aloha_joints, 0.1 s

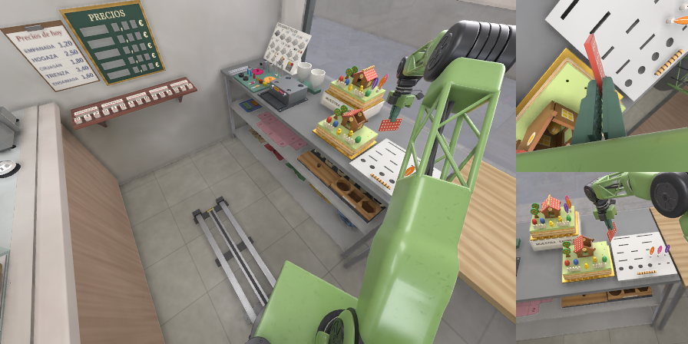R joints -3 56 64 -9 75 62, 1018 12 158, -24 -16 -96, -79 -54 29, 4. Torso joints 664. Camera 7 230 761, 54 29 -79, 47 -88 0
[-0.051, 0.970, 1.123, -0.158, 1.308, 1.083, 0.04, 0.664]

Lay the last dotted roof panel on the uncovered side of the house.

[-0.097, 0.982, 1.086, -0.212, 1.353, 0.987, 0.01, 0.664]
